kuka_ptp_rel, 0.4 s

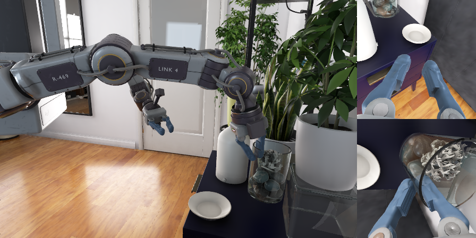R joints 112 14 14 36 29 -54 56, 597 -341 801, 30 -2 -95, 95 -6 30, 3. L joints 121 -2 24 100 -39 14 -66, 424 -99 796, 31 -88 -36, -95 -29 -11, 16. Torso joints 274. Base. Camera 301 -777 1023, 23 94 -27, 97 -23 1

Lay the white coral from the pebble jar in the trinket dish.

R: PTP_REL {A1 8.72, A2 0.64, A3 7.84, A4 18.91, A5 10.48, A6 12.98, A7 7.81}
R: GRIP(0.1)
L: PTP_REL {A1 0.02, A2 0.03, A3 -0.02, A4 0.07, A5 -0.02, A6 0.01, A7 -0.04}
